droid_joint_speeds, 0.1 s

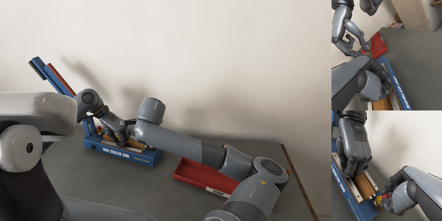R joints 65 45 -55 124 46 -87 67, 533 14 149, 5 2 -100, 96 29 5, 5, tips 17 37 122, 25 60 124, 6 58 125, -14 43 56. L joints 40 48 -20 104 98 -93 -48, 531 151 89, -1 -4 -100, 13 99 -4, 0, tips 17 -44 121, 25 -60 124, 6 -55 122, -14 -42 56. Torso joints 535. Camera -59 -194 673, 82 19 -55, 22 -98 -2

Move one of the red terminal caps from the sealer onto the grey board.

[-0.12, -0.14, -0.24, 0.35, -0.31, -0.20, 0.38, 1.00, 0.000, 0.000, 0.000, 0.000, 0.000, 0.000, 0.000, 0.000, 0.000, 0.000, 0.000, 0.000, 0.00, 0.00, 0.00, 0.00, 0.00, 0.00, 0.00, 1.00, 0.000, 0.000, 0.000, 0.000, 0.000, 0.000, 0.000, 0.000, 0.000, 0.000, 0.000, 0.000, 0.000]
